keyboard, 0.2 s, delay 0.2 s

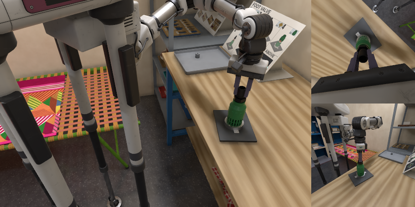R 277 459 633, 0 100 -1, -87 1 49, 24. Base. Camera 621, -2 62 79, 100 4 0

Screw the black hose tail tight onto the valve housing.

> e21 x24
